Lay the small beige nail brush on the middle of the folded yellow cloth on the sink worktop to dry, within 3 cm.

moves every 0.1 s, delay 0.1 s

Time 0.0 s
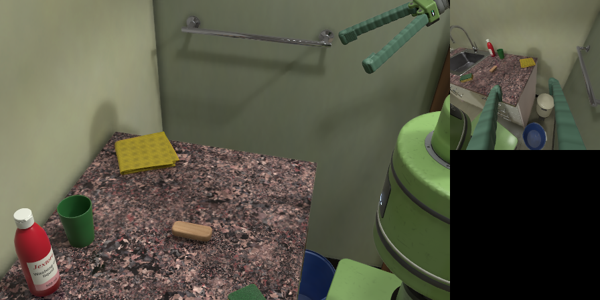C536 R582636546417554486480495598140e637512503

hold
R495502494
R487505485499499500500
R478509474498498501500
R471513466497497501500
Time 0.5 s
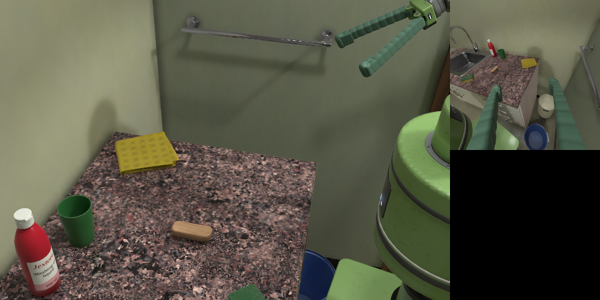C536 R578638541417554485479495598140e635512503

R468515461496496501500
R467515460496496500500
R467515461497497500500
R467515461497497500500
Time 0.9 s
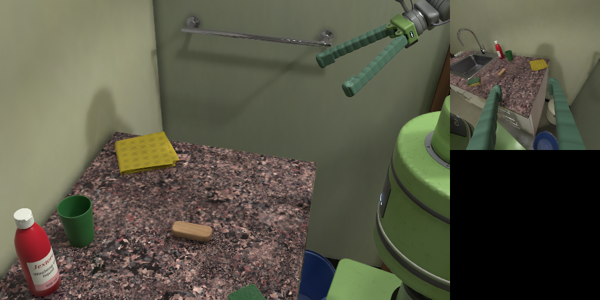C536 R564644524418552478474500597140e629512505

R466515461496497500500
R465516462496497500500
R465517463497497500500
R465517464497497500500
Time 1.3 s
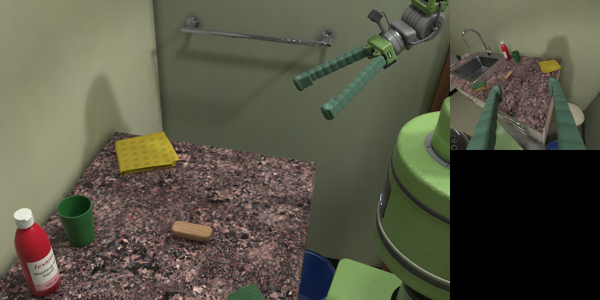C536 R549651507419551471470506595140e619515508

R465518465497497500500
R464518466498497499500
R463519466498498499500
R462520467498499499460
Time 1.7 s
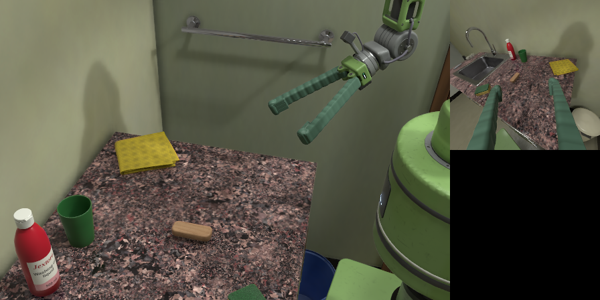C536 R533659492421551465465510593140e603520512

R462521469499500499460
R463521469500500499460
R463521468500501499500
R462521469500502499460
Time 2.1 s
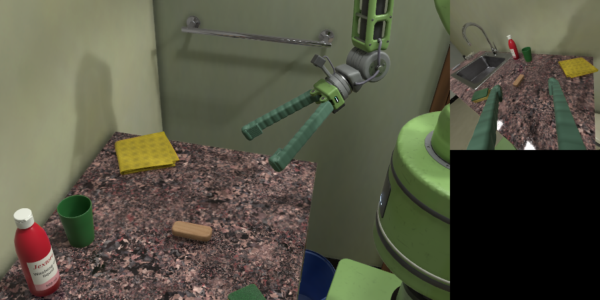C536 R516669477423552464464512593136e581528511

R462522469502503499460
R463523469503504499464
R466523468504506499500
R470522468505508499500
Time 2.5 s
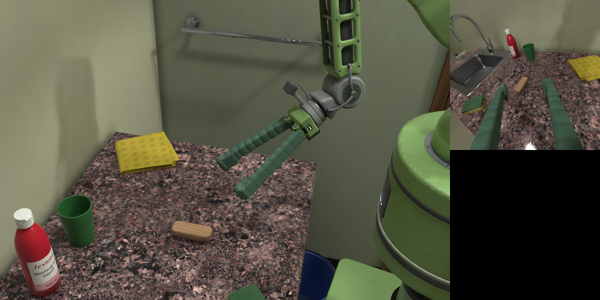C536 R502678465423554467468511594106e557537500

R476519472506508499500
R483516478506508500500
R490511486505507500500
R495508491504506500500
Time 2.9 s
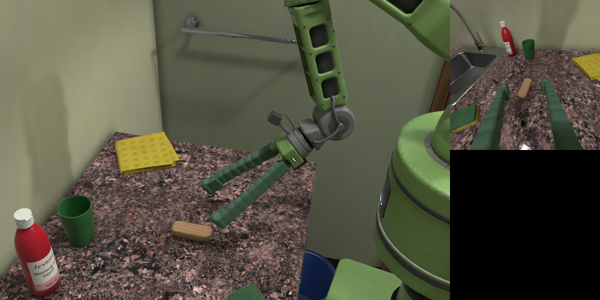C536 R491687451421558481479503598095e537545478

R498505495
R499502498501501500500
hold
hold
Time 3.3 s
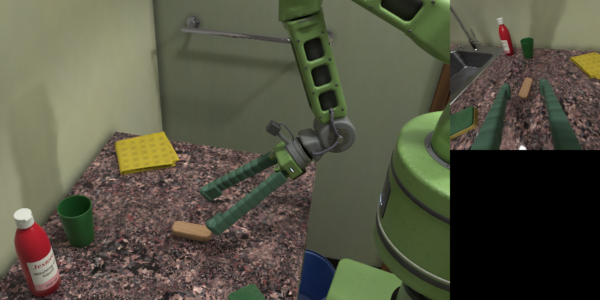C536 R490689450420559486483500599088e532547468

R499501500
R494507500
R488515499500501500500
R482521497
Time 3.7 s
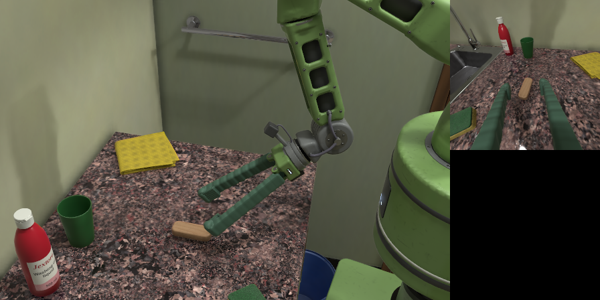C536 R489691449420559486483500599088e531548468

R482524497500500500460
R485521498500500500460
R489517499500501500460
R494513499
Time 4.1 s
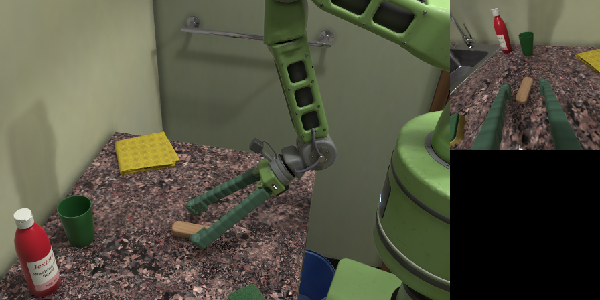C536 R481700448420559487484501599088e526557465

R497509499501500500460
R498504500501500500460
R499501500500500500460
R500500500500500499464
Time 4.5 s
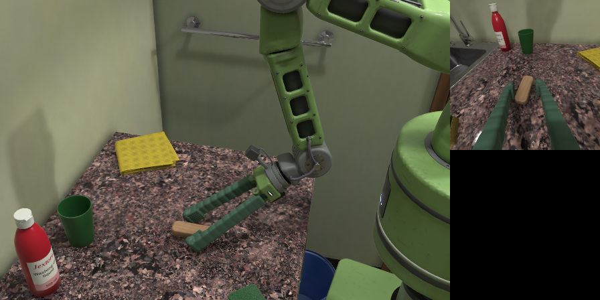C536 R480704448420559487484500599058e524561463

R500500501500500499463
R500500500500500500500
hold
hold
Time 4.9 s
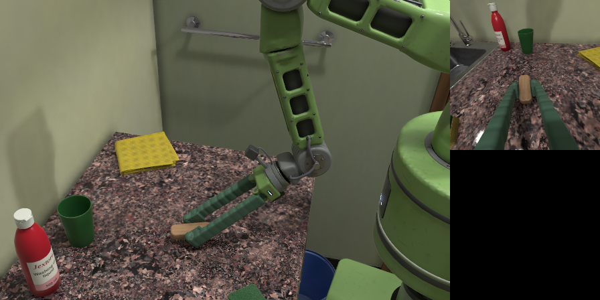C536 R480704448420559487484500599035e524561463

R500500500
hold
hold
hold
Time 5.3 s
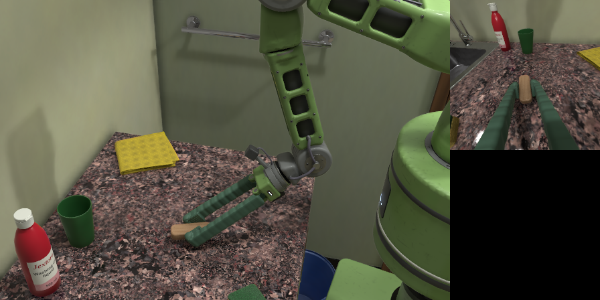C536 R480704448420559487484500599034e524561463

R498489503
R496478509499502501500
R491470520499503501500
R485468530499504501500
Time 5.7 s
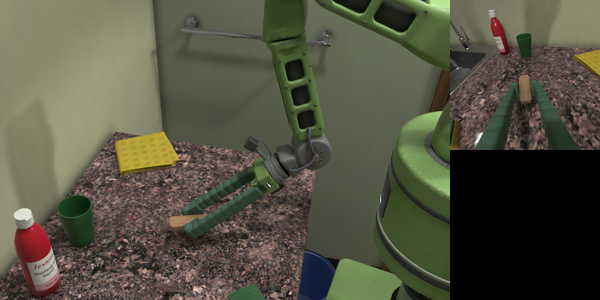C536 R479697451420558489486501599034e527556464

R481471538499505501500
R480478542500506501500
R478484545500507501500
R477488546501507501500
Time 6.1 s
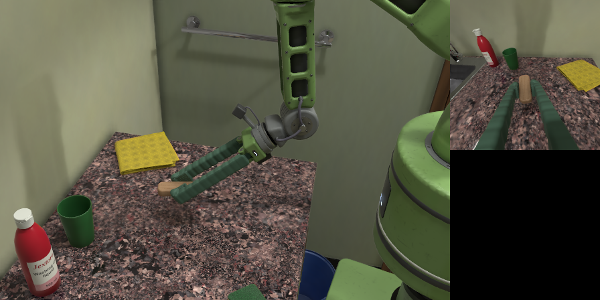C536 R470686468418557494494501600034e536543472

R477492547501507501500
R478496547501507500500
R478499547501507500500
R478501547501508500500
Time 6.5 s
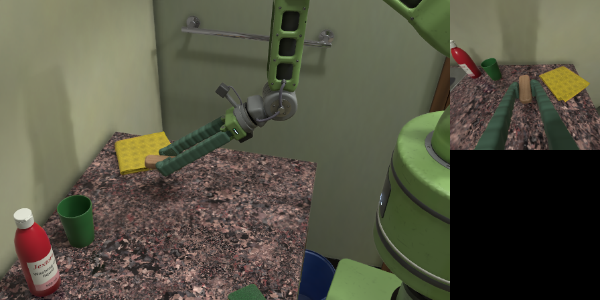C536 R460683489418557502503501600034e540541480

R478504547501508499500
R478506547501507499500
R479509547501507499500
R480512546500507500500
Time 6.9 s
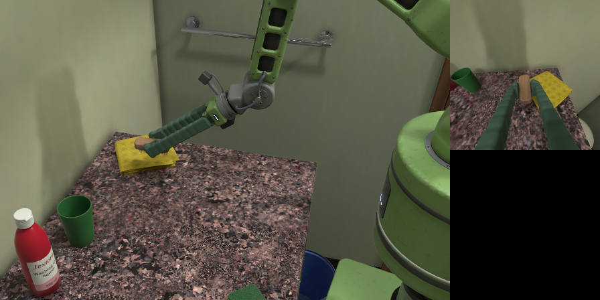C536 R450685510419558511514500599034e541544486

R481514540500506500500
R485516532501505499500
R490515522501504499500
R494512514500503499500
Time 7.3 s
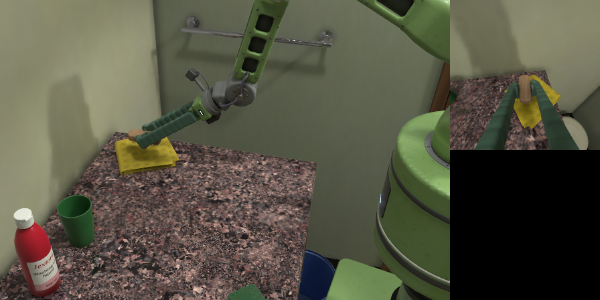C536 R443692526421559517521500598034e540553492

R497506507500502500500
hold
R500500499
hold
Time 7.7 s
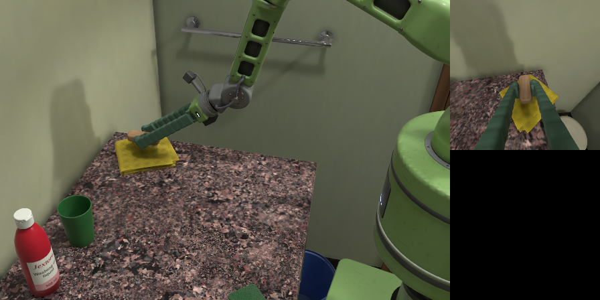C536 R442694529421559519524500597034e538557493

hold
hold
R500507500
R500514500
R499515500
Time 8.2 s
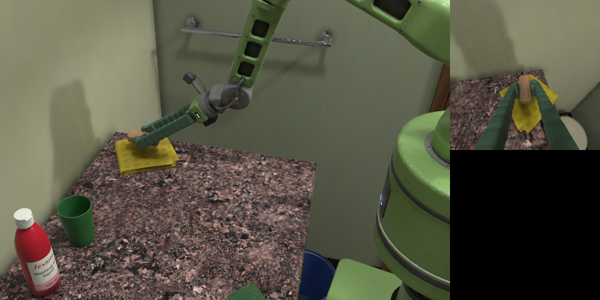C536 R442696529421559519524500597034e538558493

R500511500
hold
R501502500
R500502500
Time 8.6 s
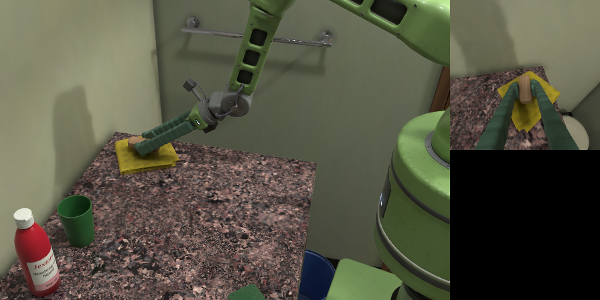C536 R441700529421558519524500597034e537562494

hold
R500501500500500500518
hold
hold
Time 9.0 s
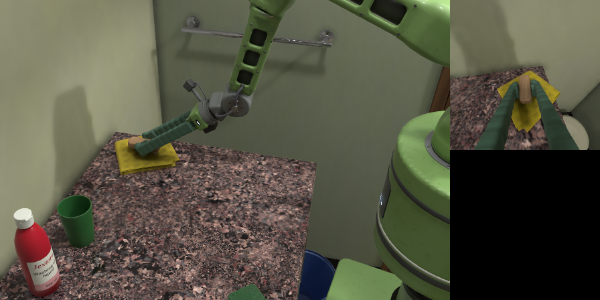C536 R442700529421559519524500597034e537562494

hold
hold
hold
R500498500500500500540
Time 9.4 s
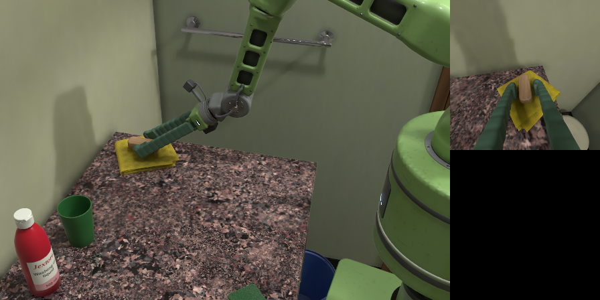C536 R442701529421559519524500597052e537562494

R503489499
R508479498
R517468496
R524461494
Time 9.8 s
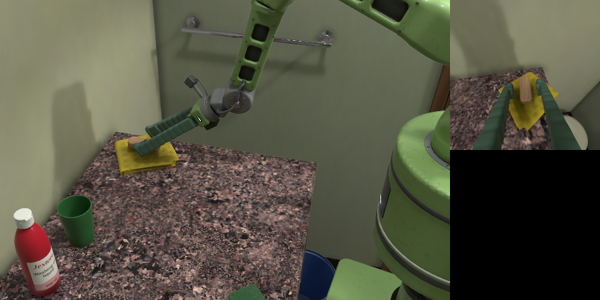C536 R443696529421558519524500597072e538558494

R530459493
R532463493
R527471494
R520481495
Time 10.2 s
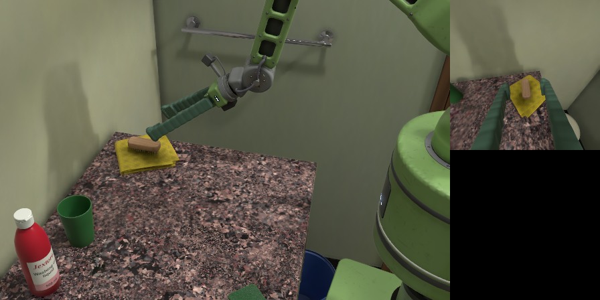C536 R456679526421558519524500597092e548540491

R511491497
hold
hold
hold
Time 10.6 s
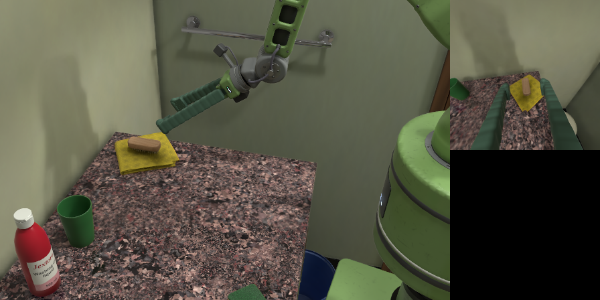C536 R461673524421559519524500597092e552534490

hold
hold
hold
hold
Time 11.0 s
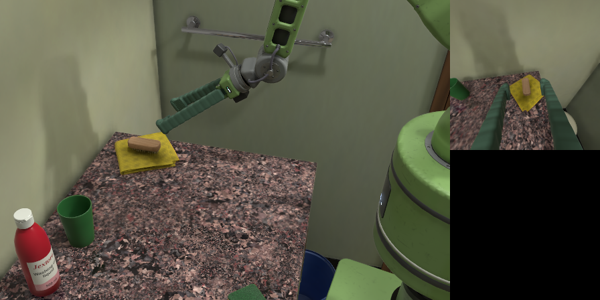C536 R461673524421559519524500597092e552534490

hold
hold
hold
hold
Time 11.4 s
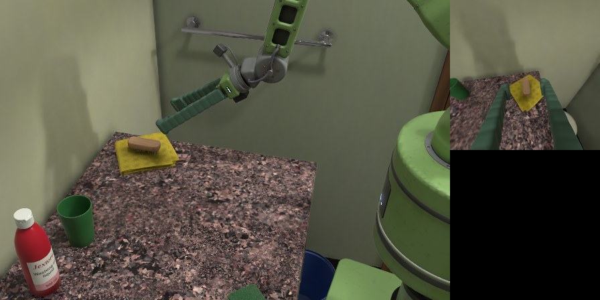C536 R461673524421559519524500597092e552534490

done
